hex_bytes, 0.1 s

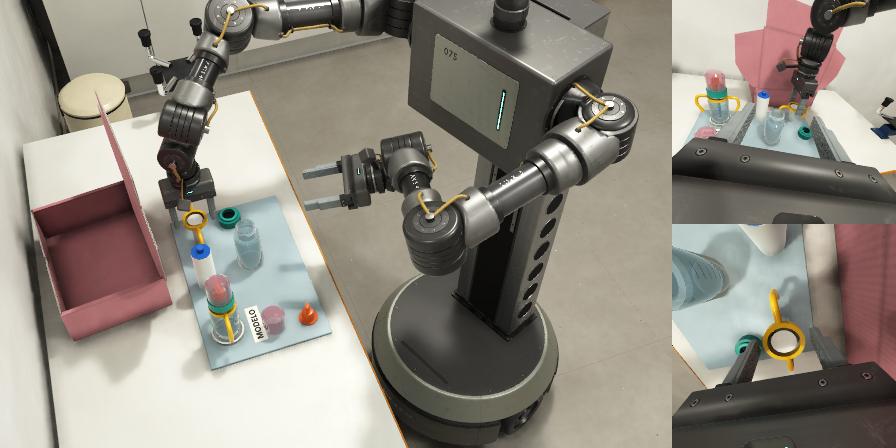R -344 1278 1144, 0 100 0, -94 0 -34, 70. L -80 1140 1095, -98 17 -6, -7 0 100, 78. Base. Camera 1366, -2 75 66, 100 2 0

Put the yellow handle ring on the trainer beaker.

80080080080080080085A8008008008008008004A8800800800
